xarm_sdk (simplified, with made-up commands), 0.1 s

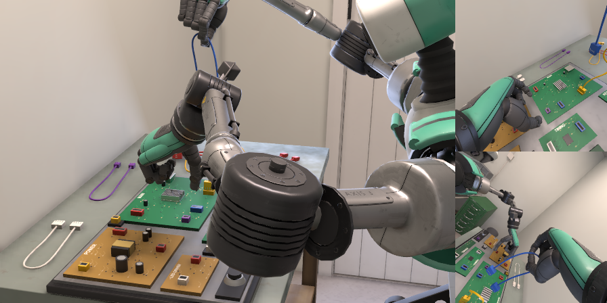R 531 -127 307, 12 49 -87, -8 87 48, 0, tips 17 42 107, 19 51 108, 7 45 63, -10 43 56, -22 42 51. L 525 39 115, -5 -37 -93, -99 14 -1, 32, tips 15 -14 124, 16 -79 125, 7 -43 74, -10 -40 66, -21 -39 59. Base. Camera 177 1005 514, 25 -91 -32, -97 -26 0
right.set_servo_cartesian([530.7, -126.9, 307.3, 151.0, 8.4, -179.4])
right.set_gripper_position(0)
right.move_thumb(17.1, 41.5, 107.2)
right.move_index(19.2, 51.0, 108.3)
right.move_middle(6.7, 44.9, 62.5)
right.move_ring(-10.1, 43.2, 55.9)
right.move_little(-22.0, 42.0, 51.0)
left.set_servo_cartesian([524.7, 39.0, 114.6, -179.7, -21.6, -97.9])
left.set_gripper_position(282)
left.move_thumb(15.2, -14.4, 124.4)
left.move_index(15.5, -79.1, 125.3)
left.move_middle(6.5, -43.4, 74.4)
left.move_ring(-10.1, -40.0, 65.9)
left.move_little(-21.4, -38.9, 59.2)
base.move(0.0, 0.0, 0.0)

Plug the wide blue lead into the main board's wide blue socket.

right.set_servo_cartesian([519.5, -79.8, 285.1, 146.1, 8.4, -179.4])
right.move_thumb(18.9, 50.6, 101.6)
right.move_index(21.1, 41.8, 102.3)
right.move_middle(6.7, 44.7, 63.1)
right.move_ring(-10.2, 43.5, 55.8)
right.move_little(-21.6, 42.0, 51.1)
left.set_servo_cartesian([526.4, 34.3, 112.9, -179.6, -21.6, -100.5])
left.set_gripper_position(283)
left.move_thumb(15.2, -14.2, 124.4)
left.move_index(15.5, -79.2, 125.3)
left.move_middle(6.5, -43.4, 74.5)
left.move_ring(-10.2, -40.0, 66.1)
left.move_little(-21.1, -39.2, 58.3)
base.move(0.0, 0.1, 0.0)
